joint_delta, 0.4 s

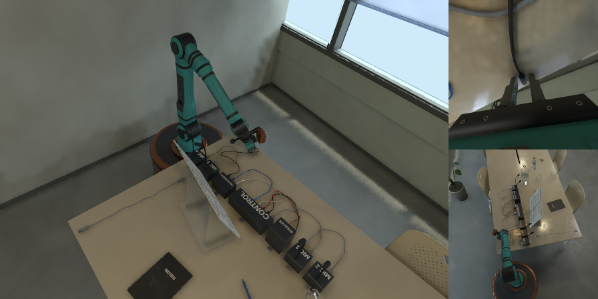R joints -39 -7 132 37 44 -82, 398 396 766, -6 50 -86, -99 -11 0, 24. Base. Camera 1540 55 1929, -70 10 -71, 7 100 7

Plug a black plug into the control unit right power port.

R500500500500501500476 B500500500
